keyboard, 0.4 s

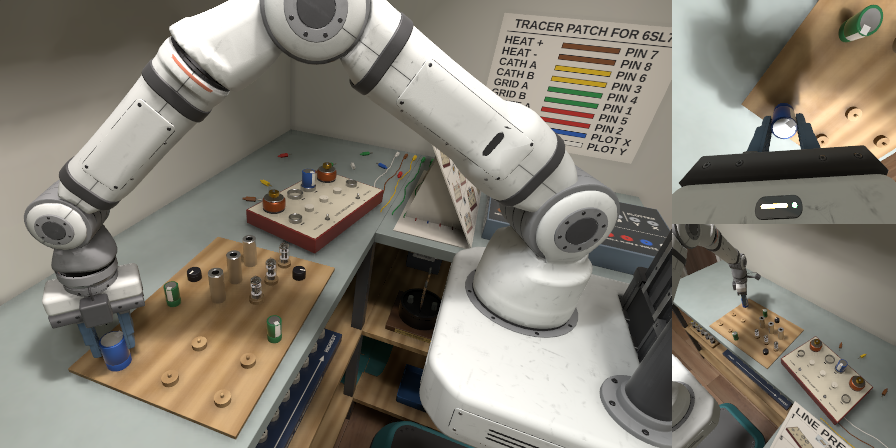R -304 484 418, 1 100 0, 90 0 44, 34. Base. Camera 537, 3 52 85, 100 -6 0

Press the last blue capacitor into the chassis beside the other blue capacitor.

> d11 r32 w25 e2 x10
